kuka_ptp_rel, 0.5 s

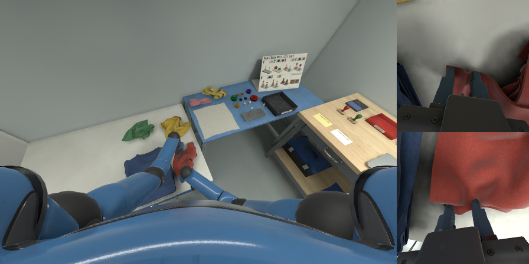R joints -52 3 73 -3 -64 9, 335 95 817, 16 14 -98, 69 -72 1, 31. L joints -8 20 50 0 -70 8, 522 153 815, 1 0 -100, 0 -100 0, 29. Torso joints 844. Base. Head 0 57. Camera 97 -1 1757, 54 0 -84, 0 -100 0

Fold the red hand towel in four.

R: PTP_REL {A1 0.00, A2 0.11, A3 -0.25, A4 -0.11, A5 0.27, A6 -0.17}
R: GRIP(24.3)
L: PTP_REL {A1 0.09, A2 0.22, A3 -0.23, A4 0.05, A5 -0.26, A6 -0.13}
L: GRIP(23.5)
